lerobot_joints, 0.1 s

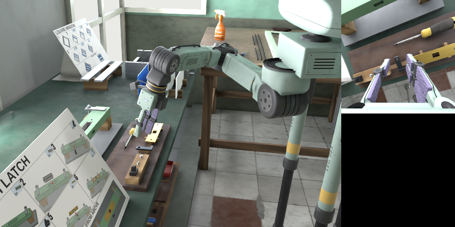R joints 76 94 -75 131 87 -93 -93, 642 -83 900, 30 -7 -95, -52 -85 -10, 40. Torso joints 618. Base. Camera 599 956 1419, -4 -91 -41, -100 4 1
{"j1.pos": 76.4, "j2.pos": 93.7, "j3.pos": -74.5, "j4.pos": 130.9, "j5.pos": 86.5, "j6.pos": -92.7, "j7.pos": -93.4, "grip.pos": 33, "t1.pos": 618.3, "forward.pos": 0.0, "left.pos": 0.0, "turn_left.pos": 0.0}

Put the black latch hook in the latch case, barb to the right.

{"j1.pos": 80.8, "j2.pos": 92.1, "j3.pos": -77.3, "j4.pos": 140.4, "j5.pos": 81.1, "j6.pos": -90.3, "j7.pos": -103.3, "grip.pos": 34, "t1.pos": 618.3, "forward.pos": 0.0, "left.pos": -0.1, "turn_left.pos": 0.0}
